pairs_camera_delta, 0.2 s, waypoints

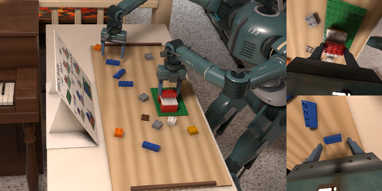R -142 -192 2155, -10 80 59, -99 -15 5, 80. L 105 -15 1907, -8 80 59, 98 -3 18, 62. Base. Camera 1189, 9 -80 -59

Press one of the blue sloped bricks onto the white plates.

R: position x=+3 y=+9 z=+6 rotation rx=+0.0 ry=+0.0 rz=+0.0 | L: position x=+0 y=+5 z=+3 grip=-10 | base forward=+0 left=+0 turn_left=+0.0
